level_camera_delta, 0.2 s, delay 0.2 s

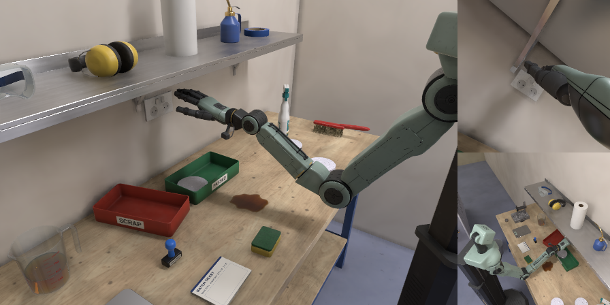R -138 479 1173, -65 63 43, -52 -78 35, 44, tips 85 110 97, 34 169 120, 6 177 129, -21 166 124. Camera 742, 0 46 89, 100 0 0

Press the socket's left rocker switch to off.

R500500500500500500458t480498510i503481516m500413519r503438521
